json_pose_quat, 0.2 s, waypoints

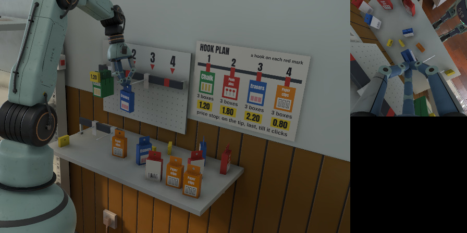R 436 38 290, -3 -31 -95, -42 86 -27, 0, tips 0 -7 146, 7 5 147, -6 3 146. Base. Camera -575 -799 626, 81 48 -34, 53 -85 6
{"arm": {"position": [0.436, 0.038, 0.290], "rotation": [0.048, 0.213, -0.964, 0.150], "gripper": 0.000, "thumb": [0.000, -0.007, 0.146], "index": [0.007, 0.005, 0.147], "middle": [-0.006, 0.003, 0.146]}, "base": [0.000, 0.000, 0.000]}

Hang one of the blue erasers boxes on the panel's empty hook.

{"arm": {"position": [0.453, 0.045, 0.293], "rotation": [0.044, 0.250, -0.954, 0.158], "thumb": [0.000, 0.003, 0.141], "index": [-0.007, -0.005, 0.138], "middle": [0.006, -0.004, 0.137]}}
